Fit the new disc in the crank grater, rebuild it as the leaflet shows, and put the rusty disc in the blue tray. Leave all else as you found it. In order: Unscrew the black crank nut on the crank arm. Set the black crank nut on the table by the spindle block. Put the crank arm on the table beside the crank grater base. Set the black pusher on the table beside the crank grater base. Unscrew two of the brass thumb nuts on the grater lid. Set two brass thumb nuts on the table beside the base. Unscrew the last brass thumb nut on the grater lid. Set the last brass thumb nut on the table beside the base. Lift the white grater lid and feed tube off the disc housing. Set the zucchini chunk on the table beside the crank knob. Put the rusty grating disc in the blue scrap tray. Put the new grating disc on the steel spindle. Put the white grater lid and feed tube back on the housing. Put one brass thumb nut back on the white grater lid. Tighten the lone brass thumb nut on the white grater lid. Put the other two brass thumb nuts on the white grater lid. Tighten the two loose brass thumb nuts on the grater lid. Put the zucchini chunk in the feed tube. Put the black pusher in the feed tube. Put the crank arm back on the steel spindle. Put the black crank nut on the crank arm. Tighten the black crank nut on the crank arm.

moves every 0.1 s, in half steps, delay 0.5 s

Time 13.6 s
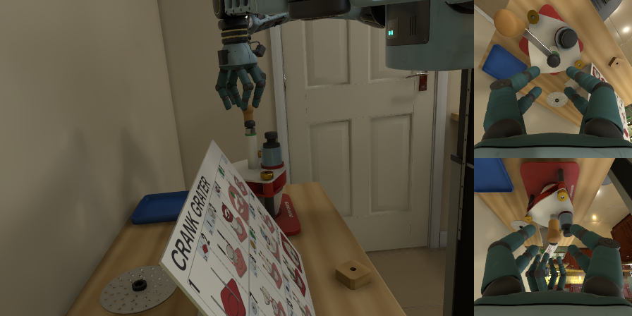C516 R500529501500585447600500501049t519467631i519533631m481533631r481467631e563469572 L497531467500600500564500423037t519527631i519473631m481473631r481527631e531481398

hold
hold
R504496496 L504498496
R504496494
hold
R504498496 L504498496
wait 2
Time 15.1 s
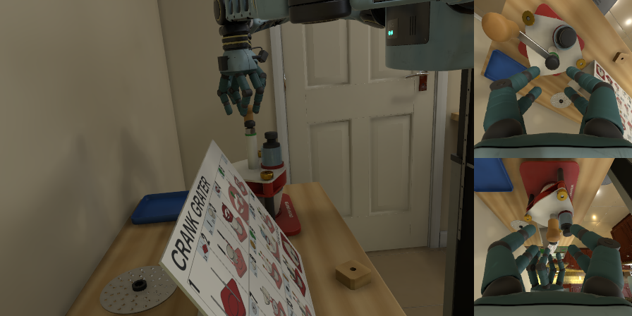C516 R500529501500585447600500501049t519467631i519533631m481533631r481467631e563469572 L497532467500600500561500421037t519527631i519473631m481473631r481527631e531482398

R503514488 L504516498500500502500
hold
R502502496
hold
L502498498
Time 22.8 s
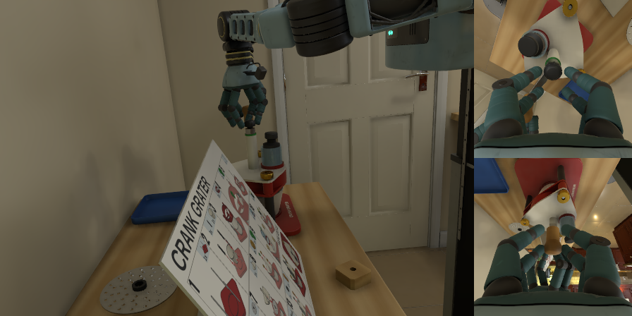C516 R500538496500585447600500500023t519480631i519520631m481520631r481479632e559469570 L499541474500600500408500461031t518524631i519476631m481476631r481523631e532492405

L519498479500656500500
L516498477500656500500
L512498475500656500500
L508498474500654500500
Rr500513495 L502498474500654500500
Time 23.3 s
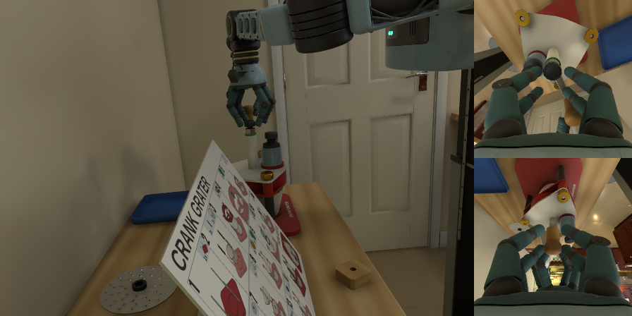C516 R500538496500585447600500500023t519480631i519520631m481520631r481479631e559469570 L503541473500600500421500561032t518524631i519476631m481476631r481524631e532491402

Rm500488495 L496500474500654500500
L492500475500656500500
Rm500487495 L488498477500656498500
L483498483500656500500
Rm500487496 L481498487500654500500
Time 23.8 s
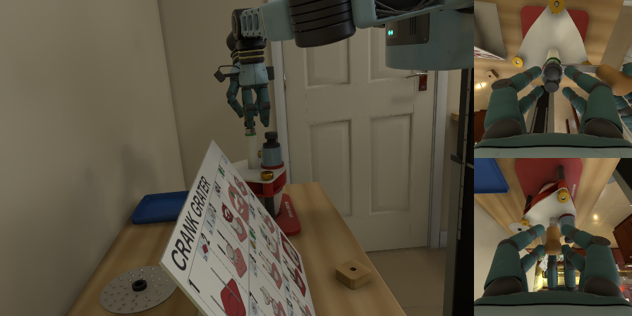C516 R500538496500585447600500500023t519480631i519520631m481520631r481479631e559469570 L505541469499600500514500599032t518524631i519476631m481476631r481524631e531489397

L479500490500654500500
L478498496500654500500
L480498503500656500500
Rm500486496r500513496 L481498507500648500500
L488500505500608500500
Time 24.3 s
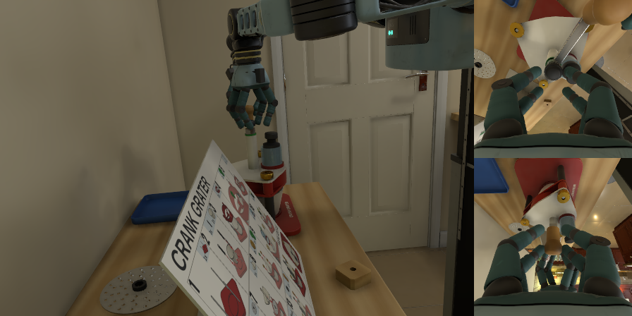C516 R500538496500585447600500500023t519480631i519520631m481521631r481480631e559469570 L502541465500600500593500537032t518524631i519476631m481476631r481524631e531487394

L494500502500564500500
hold
hold
hold
Rr500514496 L502498498
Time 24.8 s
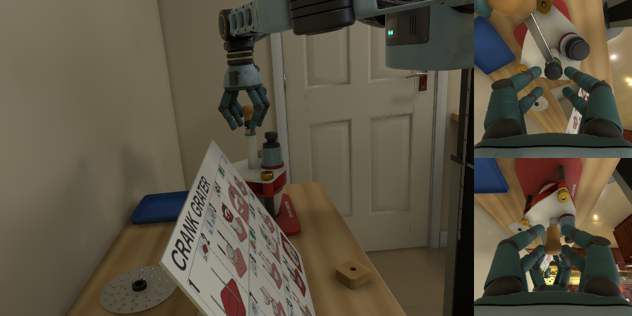C516 R500538496500585447600500500023t519480631i519520631m481521631r481480631e559469570 L498541466500600500581500442032t518524631i519476631m481476631r481524631e531485396

hold
Lt500494500i500510500m500504500r500496500
Rm500486496r500514495
Lt500494500i500505500m500504500r500496500
Lt500499499i500499499m500504500r500496500
Rm500485495 Li500499499m500504500r500496500
Rr500514495 Lm500504500r500496500
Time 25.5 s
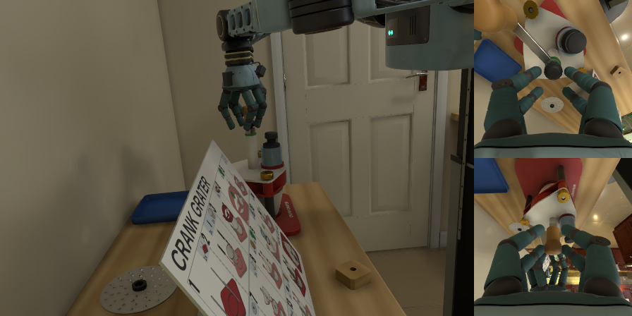C516 R500538496500585447600500500023t519480631i519520631m481521631r481480631e559469570 L497541466500600500574500433029t518523631i519477631m481477631r481523631e531485397

Lt500497499i500504499m500502499r500498499
Lt500492498i500512497m500509497r500491497
Lt500487496i500519494m500515494r500485494
Lt500486495i500520492m500515493r500485493
L506498494500474500500t500486495i500520492m500511495r500489495
L513498491500428500500m500507497r500493497e501508492
L519498489500384500500e501512488
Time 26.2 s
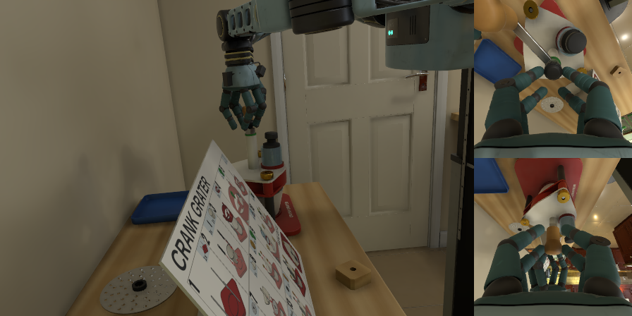C516 R500538496500585447600500500023t519480631i519520631m481521631r481480631e559469570 L497541466500600500574500433023t518520631i519480631m481484630r481516630e531485397

Rm500484495 L525498492500358500500e501512488
Rr500515495 L526498496500348502500e501510492
L528498500500344502500e500508496
L526498504500342500500e502514498
L523498510502342500500e502514504
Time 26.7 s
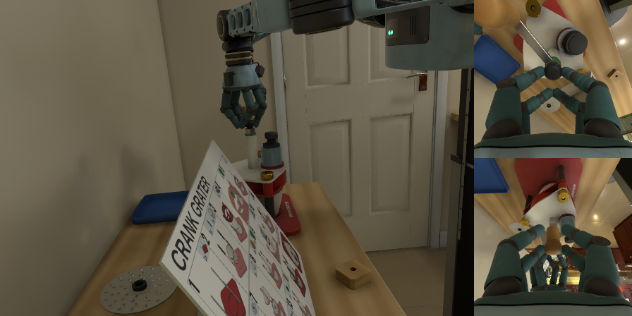C516 R500538496500585447600500500023t519480631i519520631m481521631r481480631e559469570 L498541466500600500581500442021t518518631i519482631m481494627r481506627e531485396

L521498514502342500500
L517498517500342500500
Rm500484494 L513498521500342500500
L508498523500342500500
L502498522500342500500
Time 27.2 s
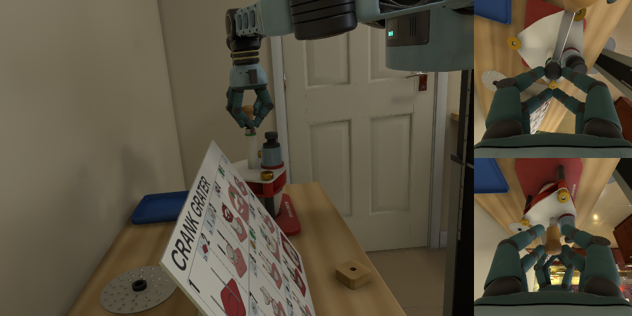C516 R500538496500585447600500500023t519480631i519520631m481520631r481480631e559469570 L503541465500600499588501547021t518518631i519482631m481494627r481506627e531488394

L496498522500342500500
L493498520500342500500
L487498517500342502500
L483498513500342502500
L481498509500342502500
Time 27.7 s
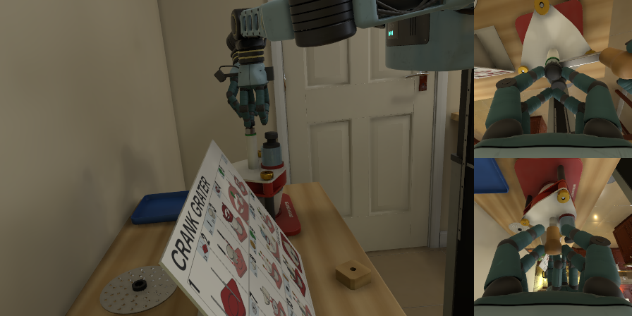C516 R500538496500585447600500500023t519480631i519520631m481520631r481480631e559469570 L505541470500600499501501600021t518518631i519482631m481494627r481506627e531490398

L480498503500342500500
L478496498500344500500
Rr500516494 L478498492500344500500
L479498488500344500500e503514508
L483498483500342502500
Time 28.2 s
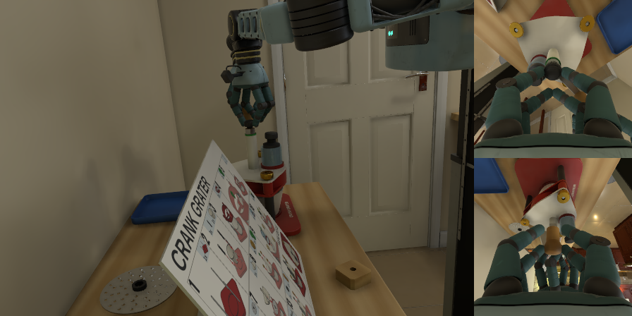C516 R500538496500585447600500500023t519480631i519520631m481520631r481480631e559469570 L503541474500600500413501549020t518518631i519481631m481494627r481506627e532491403

L485498479500342502500
L490496477500342500500
L494498474500342500500
L498498478500368500500
L501498484500414500500
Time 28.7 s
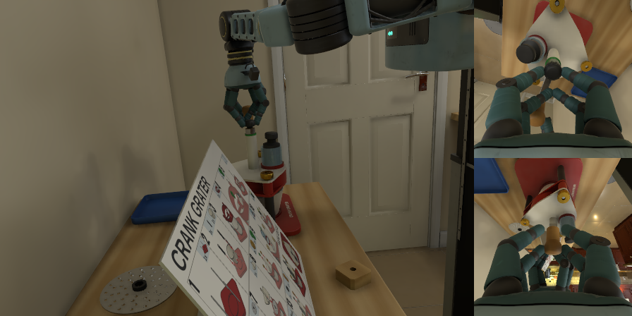C516 R500538496500585447600500500023t519480631i519520631m481520631r481480631e559469570 L498541474501600500415501447020t518518631i519481631m481494627r481506627e532493405

hold
hold
L502498496500496500500
hold
hold
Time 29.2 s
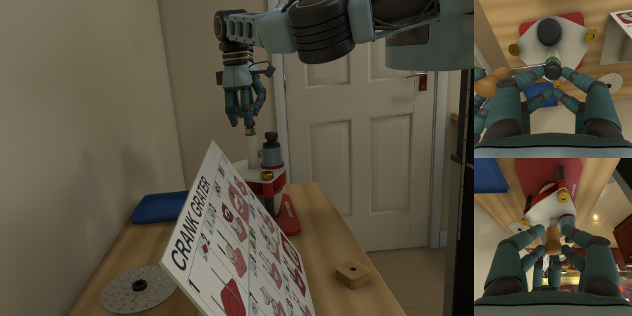C516 R500538496500585447600500500023t519480631i519520631m481520631r481480631e559469570 L496541470500600501500501400020t518518631i519481631m481494627r481506627e533495402

Lt500490497i500516495m500505498r500495498
L502498498500502500500t500497499i500505498m500502499r500498499
L502498498500504500500t500501500i500499500m500499500r500501500
L502498500500506500500t500503500i500497500m500497500r500503500
Rm500483494 L502498500500510500500t500505500i500495500m500495500r500505500
L504498500500520500500t500506500i500495500m500489502r500512502
Rr500517494 L506498506500558500500t500503500i500498500m500488503r500513503
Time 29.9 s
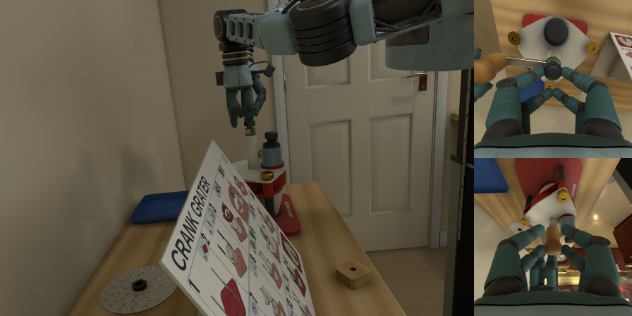C516 R500538496500585447600500500023t519480631i519520631m481520631r481480631e559469570 L496541469500600501511501401021t518518631i519481631m481493627r481506627e533496402

L507498513500600500500m500489503r500511503
L509498519500632500500t500499500r500507502
L513498519500648500500m500496501
L517498517502652500500
L521500514502654500500m500498501
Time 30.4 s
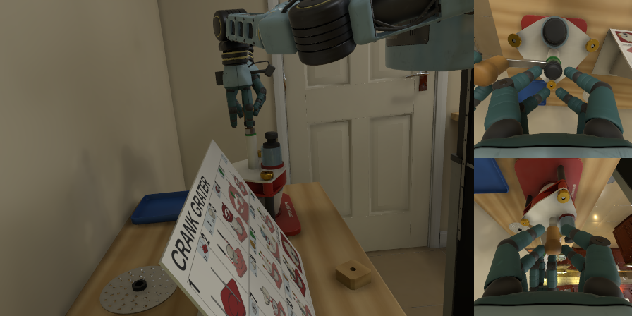C516 R500538496500585447600500500023t519480631i519520631m481520631r481480631e559469570 L496541470500600500500500400033t518525631i519475631m481484629r481516629e533495402

Rm500483493 L524498508502654500500r500501500
L526498504500654500500
Rr500517493 L526498498500654500500
L526498494500654500500
L525498490500654500500e499500484
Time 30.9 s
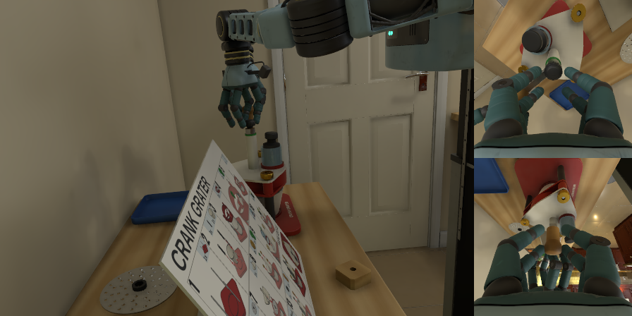C516 R500538496500585447600500500023t519480631i519520631m481520631r481480631e559469570 L498541473501600500418501443032t518524631i519476631m481477631r481523631e532492405

L523498486500656500500
L519500481500656500500
L516500477500654500500
Rm500483494 L512500475500654500500
L508498472500654500500
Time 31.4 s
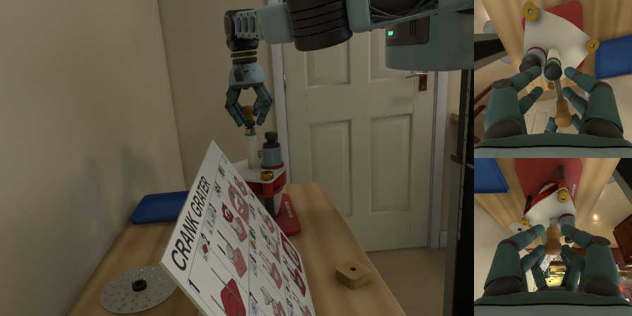C516 R500538496500585447600500500023t519480631i519520631m481520631r481480631e559469570 L502541474500600499405501533032t518524631i519476631m481476631r481524631e532491404

L502498474500654500500
L498498474500654498500
L492498475500654498500
Rr500518494 L487500479500656500500
L483498483500656500500
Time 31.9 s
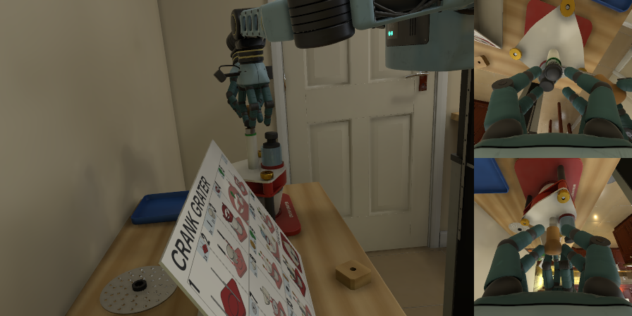C516 R500538496500585447600500500023t519480631i519520631m481520631r481480631e559469570 L505541470500600499492501600032t518524631i519476631m481476631r481524631e531489398

L481498487500656500500
L479498490500654500500
L478500494500654500500
L480500501500654500500
L482498505500648500500
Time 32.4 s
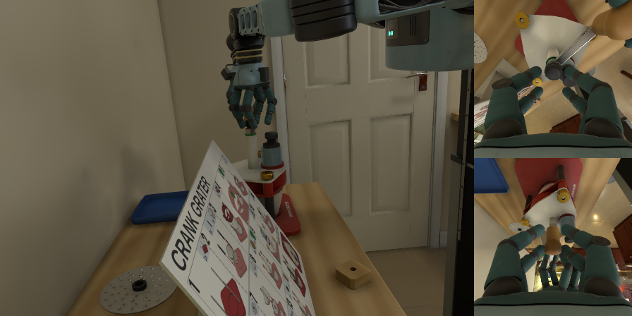C516 R500538496500585447600500500023t519480631i519520631m481520631r481480631e559469570 L503541466500600500583501556032t518524631i519476631m481476631r481524631e531487394

L488498505500608500500
L494498504500564500500
hold
hold
hold
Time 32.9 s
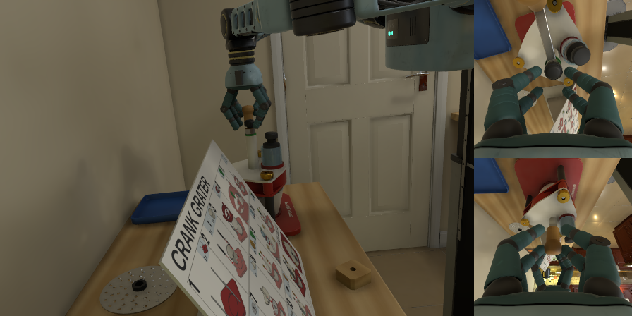C516 R500538496500585447600500500023t519480631i519520631m481520631r481480631e559469570 L498541465500600500590500457032t518524631i519476631m481476631r481524631e531486395

hold
hold
Rm500483495r500519494 Lt500491501i500505500m500506500r500496501
hold
Lt500495500i500505500m500506500r500495500
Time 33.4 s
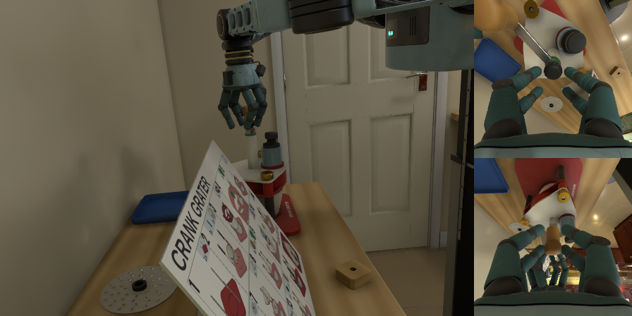C516 R500538496500585447600500500023t519480631i519520631m481520631r481480631e559469570 L497541466500600500575500434032t518524631i519476631m481476631r481524631e531485397

Lt500501499i500501500m500506500r500494500
Rm500482494 Lt500495498i500504499m500503499r500496499
Lt500489496i500511496m500510496r500490496
Lt500484495i500518493m500515493r500485493
Rr500518493 Lt500484494i500520492m500516493r500484493
Rm500482493 L506498496502474500500i500520492m500510495r500490495
Rm500481493 L513498493502428500500m500506497r500494497
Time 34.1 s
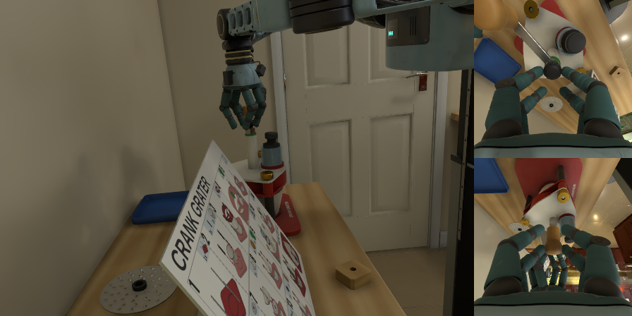C516 R500538496500585447600500500023t519480631i519520631m481521632r481480631e559469570 L497541466500600500575500434024t518519631i519479631m481484631r481517631e531485397

L519498491500386500500
Rr500517493 L523498492500358500500e501510490
L524498496500346500500e503514490
L526498500500342500500
L526498504500342500500
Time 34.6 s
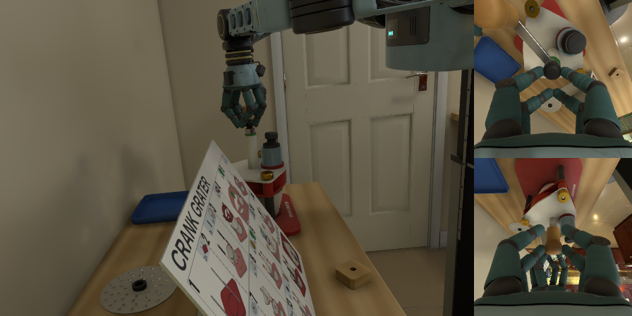C516 R500538496500585447600500500023t519480631i519520631m481521631r481480631e559469570 L498541466500600500582500443021t518517631i519480631m481494627r481506626e531485396

Rm500481493 L523498510500342500500
L519498513500342500500
Rm500481492 L515498517500342500500
R502498496500500500500 L511498519500342500500
L507498521500342502500
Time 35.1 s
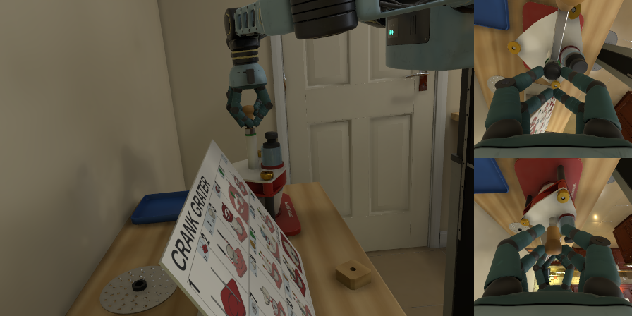C516 R500538496500585447600500500023t519480631i519520631m481521631r481480631e559469570 L502541465500600500593500538021t518517631i519480631m481494627r481506626e531487394

L503498520500342502500
L499498520500342500500
Rr500518493 L493498518500342500500
L489498515500342500500
R504498498m500482493 L485498513500342500500
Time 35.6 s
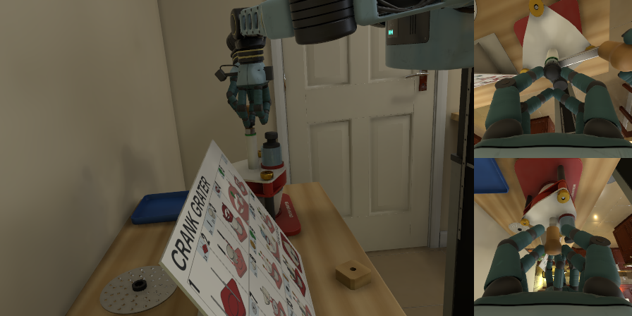C516 R500538496500585447600500500023t519480631i519520631m481520631r481479631e559469570 L505541469500600500512500599021t518517631i519480631m481494627r481506626e531489397

L481498509500342500500e504512526
L480498503500342500500e504516522
L480498499500344500500e503512518
Rr500519493 L480498493500344500500e501508512
L481498489500344500500e501508508
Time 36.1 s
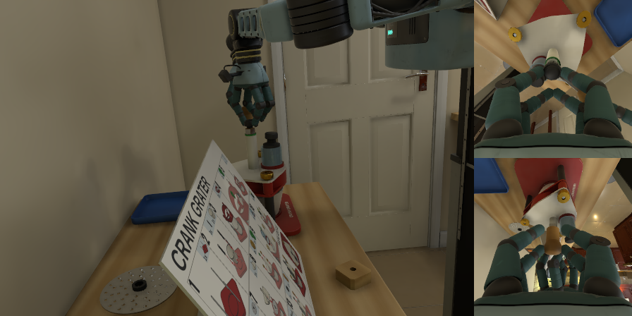C516 R500538496500585447600500500023t519480631i519520631m481520631r481479631e559469570 L503541473501600500419501558020t518517631i519480631m481494627r481506626e532490402

L483498485498342500500
L487498481498342500500
L492498477498342500500
L496498476500342502500
L498496478500368502500
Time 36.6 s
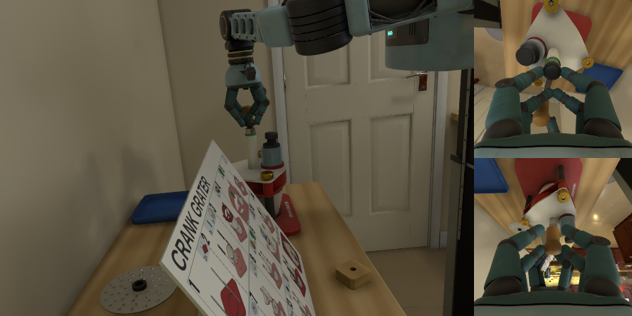C516 R500538496500585447600500500023t519480631i519520631m481520631r481479631e559469570 L498541474501600500410501457020t518517631i519480631m481494627r481506626e532492405

L501496484500414502500
L503498492500458500500
hold
L502498498
hold
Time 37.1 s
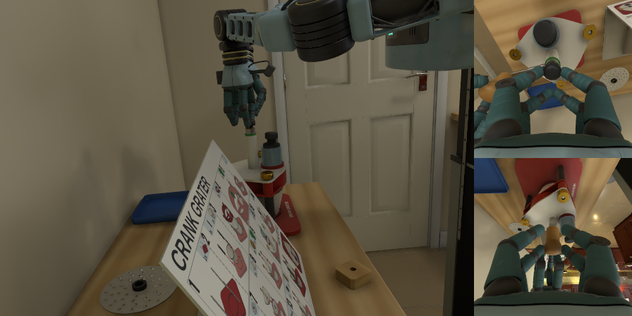C516 R500538496500585447600500500023t519480631i519520631m481520631r481479631e559469570 L496541470500600500492500400020t518517631i519480631m481494627r481506626e533495403

Lt501489497i499516494m500505498r500496498
Lt500496499i500505498m500502499r500498499
L502498498500502500500t500501500i500499500m500499500r500501500
Rr500520493 L502498498500504500500t500503499i500497500m500497500r500503500
Rm500483494r500520492 L502498500500506500500t500505499i500495500m500495500r500505500
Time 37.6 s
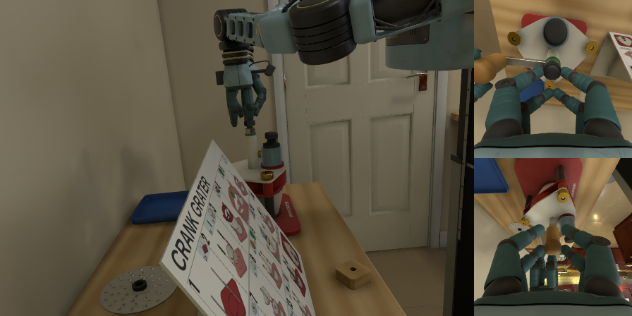C516 R500538496500585447600500500023t519480631i519520631m481520631r481479631e559469570 L496541469500600500511500401020t518517631i519480631m481494627r481506626e533495402

L502498500502510500500t500505500i500494500m500488503r500511503
L502498500502520500500i500498500m500487503r500512503
L504498506500558500500i500501500m500489503r500510503
L507500513500598500500m500493502r500507502
L511500519500632500500m500496501
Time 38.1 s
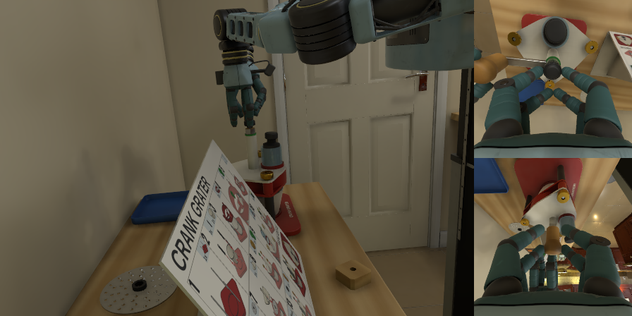C516 R500538496500585447600500500023t519480631i519520631m481520631r481480631e559469570 L496540469500600500509500400028t518521631i519477631m481491627r481509627e533495402

L513500519500646500500
L517498517500652500500
L521498514500654500500m500499500
L524498508502654500500r500501500
L526498504502654500500
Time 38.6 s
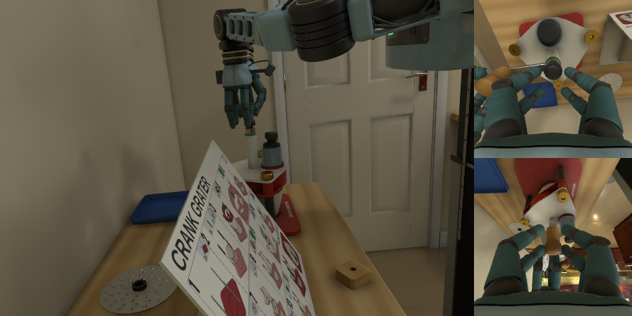C516 R500538496500585447600500500023t519480631i519520631m481520631r481480631e559469570 L496540471501600500476500403032t518524631i519476631m481478630r481522630e532494403

L526500498502654500500t501500500
L526498494500654500500e499500490
L525500488500654500500
L523498486500654500500
L519498481500654500500
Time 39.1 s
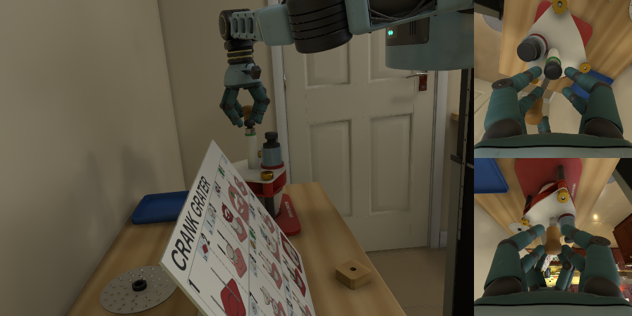C516 R500538496500585447600500500023t519480631i519520631m481520631r481480631e559469570 L500540474501600500402501481032t518524631i519476631m481476631r481524631e532491405

Rm500482493 L516498477500654500500
L512500475500654500500
L508500472500654500500
L502500474500654500500
L498498474500654500500
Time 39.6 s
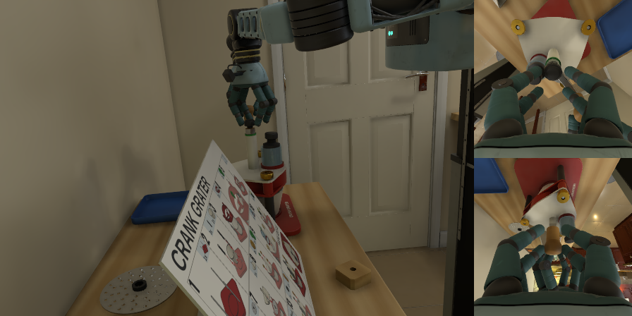C516 R500538496500585447600500500023t519480631i519520631m481520631r481480631e559469570 L504540473500600500435500576032t519524631i519476631m481476631r481524631e532490401

Rr500520493 L492498475500654500500
L487498479500654500500
L483500483500654500500
L481500487500654500500
L479500490500654500500
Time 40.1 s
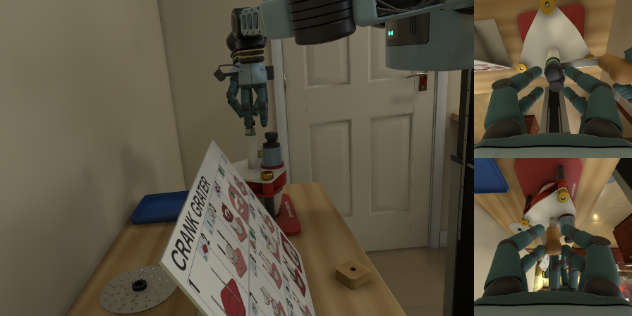C516 R500538496500585447600500500023t519480631i519520631m481520631r481480631e559469570 L505541468499600500533501594032t519524631i519476631m481476631r481524631e531488396

L478498494500654500500
L480498501500654500500
L482498505500646500500
L488500505500608500500
hold
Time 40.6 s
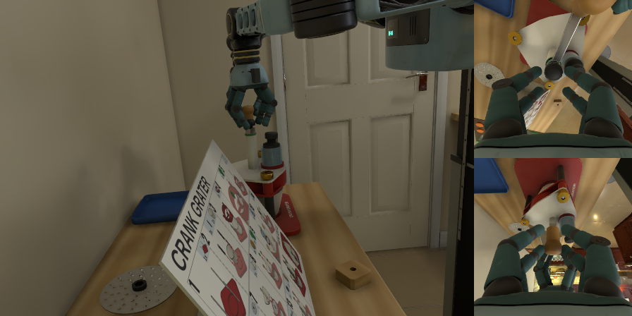C516 R500538496500585447600500500023t519480631i519520631m481520631r481480631e559469570 L501541465499600500598501519032t519524631i519476631m481476631r481524631e531486394

hold
hold
hold
hold
L502498498t500495500i500505500m500509500r500491500
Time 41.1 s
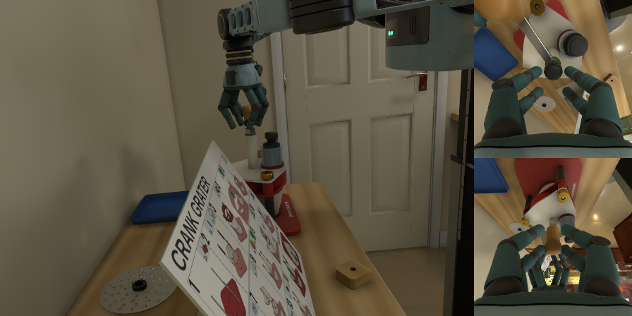C516 R500538496500585447600500500023t519480631i519520631m481520631r481480631e559469570 L497541466500600500578500438032t519524631i519476631m481476631r481524631e531485396

hold
Lt500495500i500505500m500504500r500496500
Rr500520492 Li500505500m500503500r500496500
Lt500497499i500504499m500503499r500497499
Lt500492497i500511496m500510496r500490496
Lt500487495i500518493m500516493r500484493
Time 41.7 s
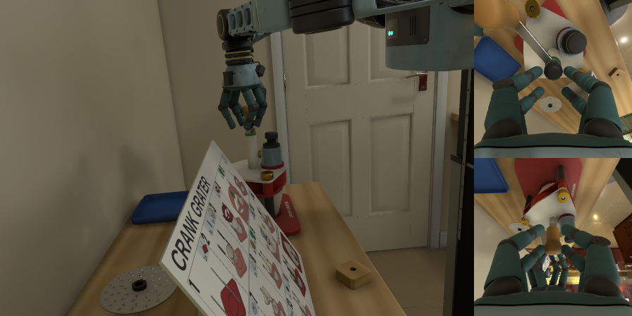C516 R500538496500585447600500500023t519480631i519520631m481520631r481480631e559469570 L497541466500600500576500436026t519521631i519479631m481482631r481518631e531485396

Lt500487495i500519492m500515493r500485493
L506498494500476500500t500487495i500520492m500511496r500489496
L513498491500430500500m500508497r500492497
L519498489500386500500
L525498492500360500500e501512490
L526498496500348500500e503514490
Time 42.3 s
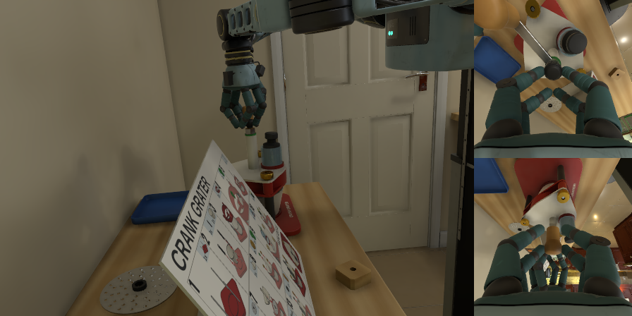C516 R500538496500585447600500500023t519480631i519520631m481520631r481480631e559469570 L497541466500600500576500436021t519519631i519481631m481494627r481506627e531485396

L528498500500344500500
L526498506500344500500
L523498510500344500500
L521498516500344500500
L517498517500344500500
